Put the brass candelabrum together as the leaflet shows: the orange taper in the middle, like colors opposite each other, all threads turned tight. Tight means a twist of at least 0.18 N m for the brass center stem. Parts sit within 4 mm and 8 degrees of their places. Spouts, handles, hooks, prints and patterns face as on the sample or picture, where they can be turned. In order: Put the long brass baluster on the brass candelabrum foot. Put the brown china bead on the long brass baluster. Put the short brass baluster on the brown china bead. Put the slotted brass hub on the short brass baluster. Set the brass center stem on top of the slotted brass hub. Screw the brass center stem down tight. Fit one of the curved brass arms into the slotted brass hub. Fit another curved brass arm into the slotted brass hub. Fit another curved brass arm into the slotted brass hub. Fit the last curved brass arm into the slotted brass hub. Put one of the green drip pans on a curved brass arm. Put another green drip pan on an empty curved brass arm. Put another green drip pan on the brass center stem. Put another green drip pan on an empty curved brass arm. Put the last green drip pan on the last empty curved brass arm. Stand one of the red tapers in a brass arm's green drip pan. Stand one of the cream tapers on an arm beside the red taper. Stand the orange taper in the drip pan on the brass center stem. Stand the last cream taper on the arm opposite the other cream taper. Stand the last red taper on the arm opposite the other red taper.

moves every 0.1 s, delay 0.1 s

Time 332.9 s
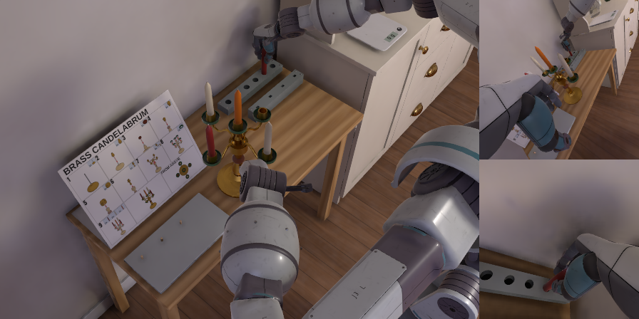C552 R521843633500600500445500584010t521542653i530574654m505570654e634737580 L510789440499600500524500403065t522485653i530400655m505400655e515709303

Rt501509498i500493498
Rm501497499
Rt501510497
R500499500i499493498
R500493500
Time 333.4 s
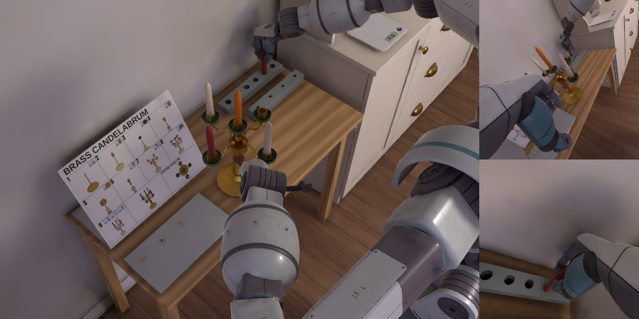C552 R521843633500600500445500584009t521543653i530574654m506570654e634737580 L510789440499600500524500403065t522485653i530400655m505400655e515709303

R500487500
R500483500i500492497m500496498e503487504
R500482499
R499479499t501510497
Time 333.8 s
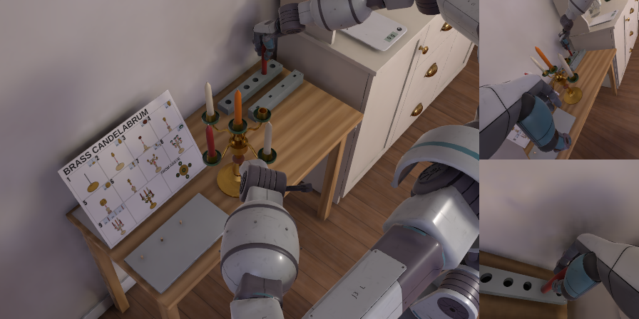C552 R521839633500600500445500584009t521543653i530574654m506570654e635734581 L510789440499600500524500403065t522485653i530400655m505400655e515709303

R500477496t502511497
R500471487i499492498
R499464477t502512497e512478506
R499462468t502513496i499491497e511476505
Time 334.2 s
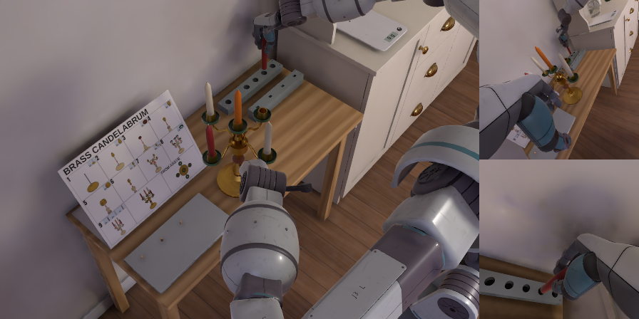C552 R521828630500600500445499584008t522543653i531574654m506569654e639728583 L510790440500600500524500403065t522485653i530400655m505400655e515709303

R499464463i499490497e511479504
R498468458e508482504
R498472456498500499500e506484503
R498473456e504485502
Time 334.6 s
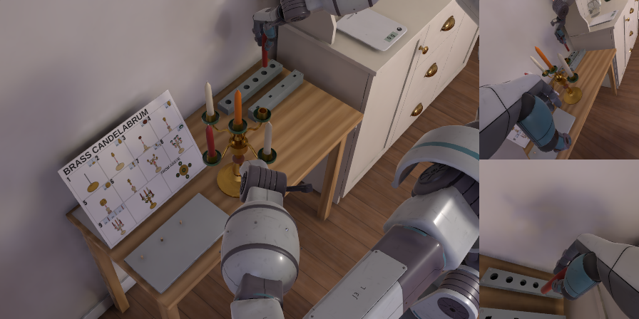C552 R520812615499600501445499584008t522543653i530574655m506569654e644719585 L510790439500600500524500403065t522485653i530400655m505400655e515709303

R498472455499499500500e502485500
R499476453499499500500e499488500
R498476452e496488499
R498480451498500499500e493490499
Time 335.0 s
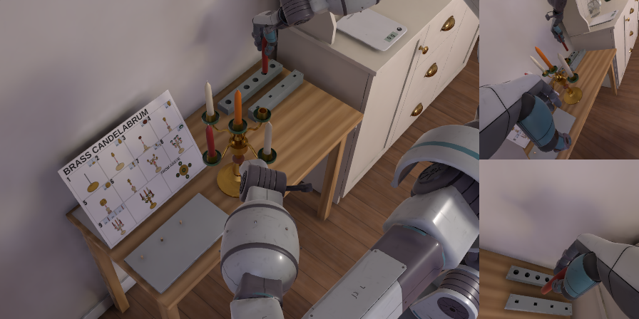C552 R519800595498600500445499583008t522543653i530574655m506569654e645712586 L510789440499600500523500403065t522485653i530400655m505400655e515709303

R497478452e491489498
R498480452499500500500e489490497
R497480452499500500500e487490496
R498480451e484490496
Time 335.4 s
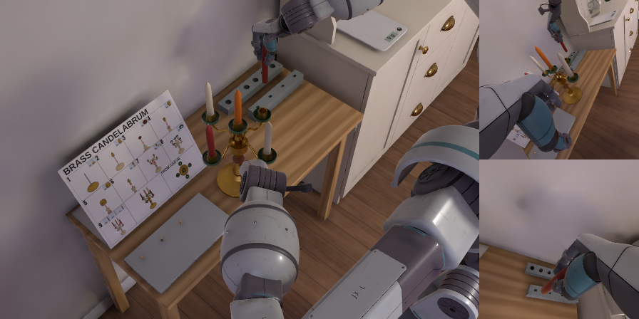C552 R519793576498600498445500583008t522543653i530574655m506569654e642708585 L510790440499600500524500403065t522485653i530400655m505400655e515709303

R498482451e482491495
R498482451499500500500e481491494
R497480452e479489493
R498485458e479492493
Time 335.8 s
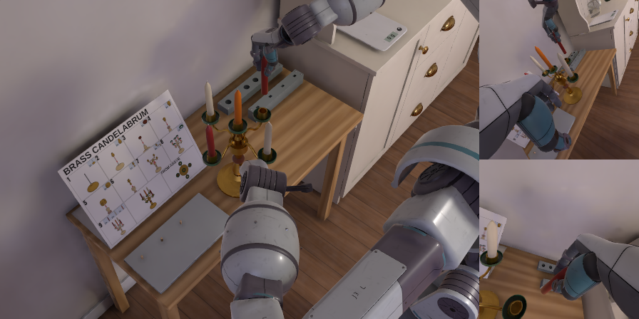C552 R517783552497600498445500583008t522543653i530574655m506569654e635704583 L510789440499600500524500403065t522485653i530400655m505400655e515709303

R498489465e482495494
R498495479e488498495
R500504491e494502498
Re498502500
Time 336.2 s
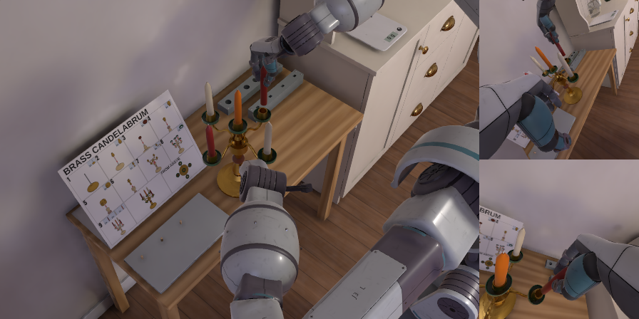C552 R517778537497600497445501583008t522543653i530574655m506569654e627702580 L510789439499600500524500403065t522485653i530400655m505400655e515709303

R500502500
hold
hold
hold
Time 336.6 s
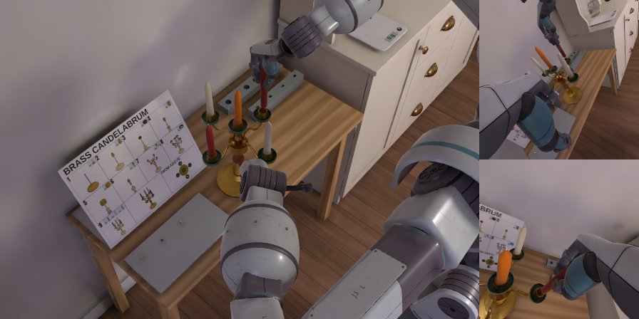C552 R517779537497600497445501583008t522543653i530574655m506569654e626702580 L510789440499600500523500403065t522485653i530400655m505400655e515709303

R501502499500500501500
R501504498500500502500
R501506498500500502500
R501505498501500502500
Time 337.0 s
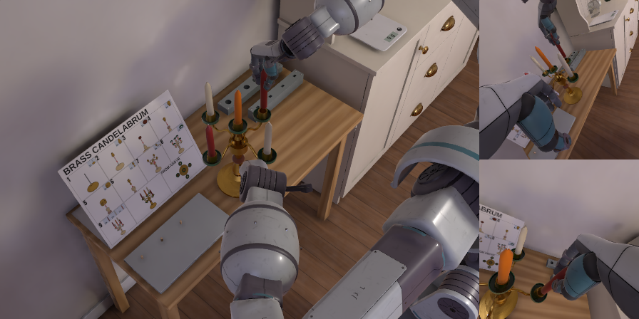C552 R517780536496600497445500583008t522543653i530574655m506569654e627703581 L510789440499600500524500403065t522485653i530400655m505400655e515709303

R501505498501500503500
R501505498
R501506499
R500505500
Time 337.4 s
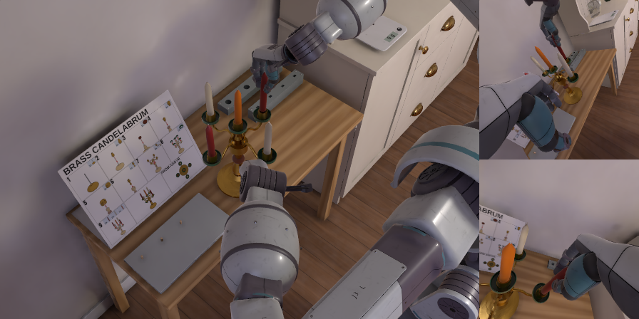C552 R517783535493600498445498583008t522543653i530574655m506569654e627705581 L510789440499600500524500403065t522485653i530400655m505400655e515709303

R499506500
R499506500i500489496m500497499
R500506500
R501507500
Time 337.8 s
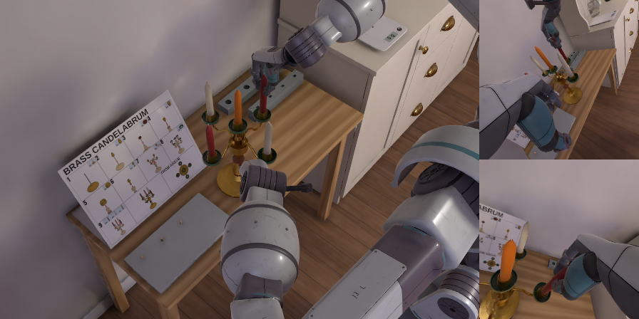C552 R517785535493600498445498583008t522543653i530574655m506569654e627707581 L510789440499600500524500403065t522485653i530400655m505400655e515709303

R500508500e499501500
R500509500
R500509500
R500509500
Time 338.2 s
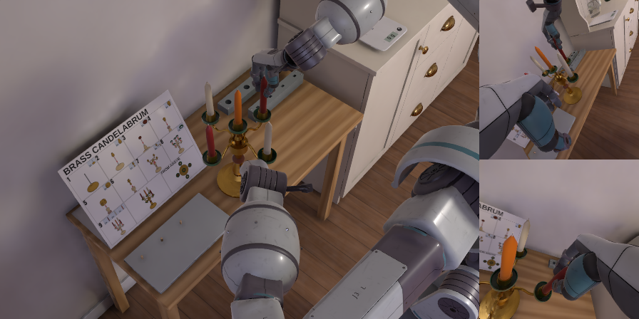C552 R517787535493600498445498583008t521543653i531573654m506569654e627707581 L510789439499600500524500403065t522485653i530400655m505400655e515709303

R500508500
R500508500
R500509500
R499509499
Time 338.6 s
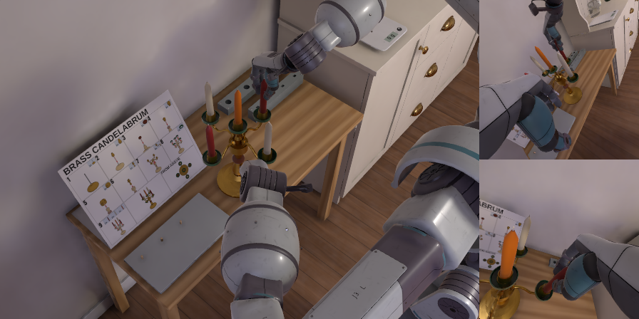C552 R517789535493600498445498583008t521543653i531573654m506569654e626709581 L510790439499600500524500403065t522485653i530400655m505400655e515709303

R500509499
R500510500
R499500501
hold
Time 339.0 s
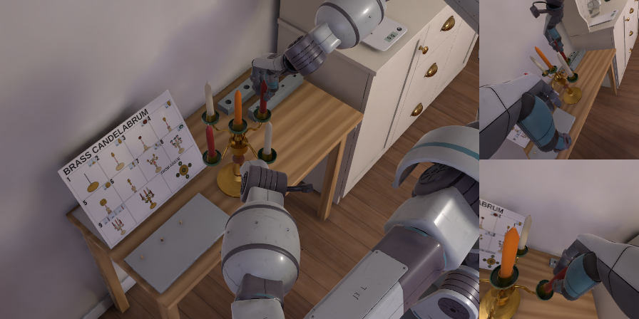C552 R517790535492600498445497583007t521544652i531573654m506569654e626710580 L510789439499600500523500403065t522485653i530400655m505400655e515709303

R499501500
hold
hold
hold
